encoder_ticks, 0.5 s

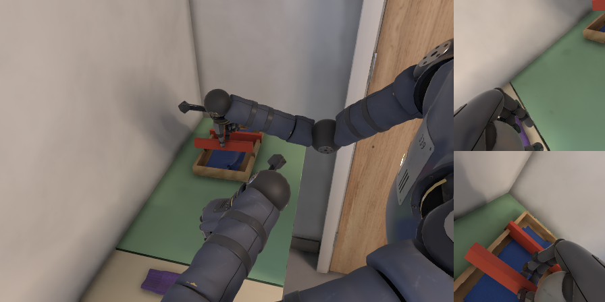R joints 39 14 -23 81 -13 -112 80, 607 -293 851, 0 0 -100, 27 -96 0, 9, tips 15 34 124, 24 58 125, 6 57 125, -10 43 56, -22 41 51. L joints 69 38 -91 132 31 -89 95, 424 67 882, 0 -9 -100, -100 1 0, 13, tips 15 -27 125, 15 -67 125, 6 -43 74, -10 -40 66, -22 -39 59. Torso joints 677. Base. Camera 196 466 1444, 38 -71 -59, -90 -43 -6
2496,2205,1787,2975,1901,777,2962,9,15,34,124,24,58,125,6,57,125,-10,43,56,-22,41,51,2829,2479,1013,3552,2399,1040,3132,13,15,-27,125,15,-67,125,6,-43,74,-10,-40,66,-22,-39,59,677,0,0,2048

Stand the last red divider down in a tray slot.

2485,2207,1810,2939,1882,782,3007,0,17,54,117,22,49,122,6,47,120,-10,43,56,-21,41,51,2829,2479,1013,3551,2399,1040,3132,13,15,-27,125,15,-67,126,6,-43,75,-10,-40,66,-21,-39,58,677,0,0,2048
